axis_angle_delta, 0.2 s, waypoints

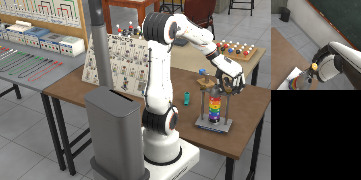R 521 -23 233, -1 0 -100, 44 -90 -1, 30, tips 21 41 177, 34 92 178, 9 92 178, -14 57 94, -30 55 84. Base. Camera -704 -715 1083, 57 63 -52, 71 -70 -7

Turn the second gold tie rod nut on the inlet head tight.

position: -0.2 0.0 0.2; rotation: 0.02 -0.01 1.00 22.0; gripper: 2.0; thumb: 0.0 0.5 0.0; index: 0.0 -0.5 0.0; middle: 0.0 -0.5 0.0; ring: 0.0 0.0 0.0; little: 0.0 0.0 0.0
base: 0.0 0.0 0.0
